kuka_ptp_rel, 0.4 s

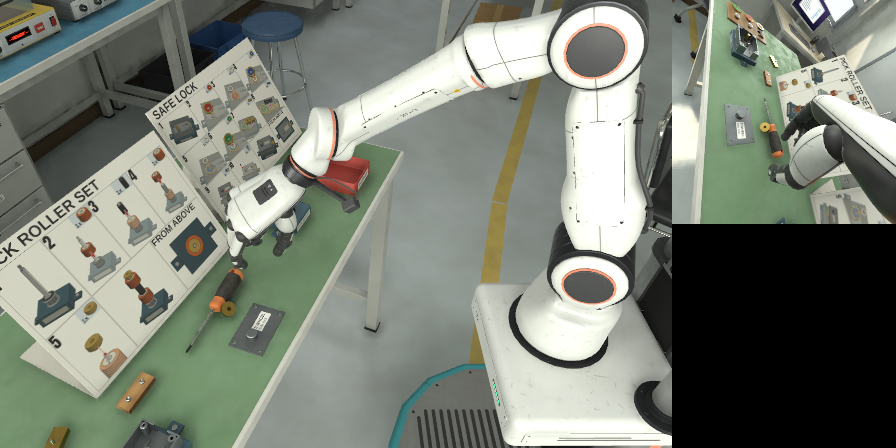R joints 24 11 118 47 34 -111, 608 -141 928, 13 -16 -98, 87 49 3, 33, tips 21 29 177, 22 104 179, 9 62 105, -14 57 94, -30 55 85. Torso joints 482. Camera 463 539 1654, 0 -73 -69, -100 0 0

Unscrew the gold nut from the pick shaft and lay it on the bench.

PTP_REL {A1 -4.47, A2 6.18, A3 -4.04, A4 2.65, A5 3.10, A6 -14.94}
GRIP(24.4)
SET_thumb({thumb_x 0.0, thumb_y 1.3, thumb_z -0.5})
SET_index({index_x 0.1, index_y -4.2, index_z -0.5})
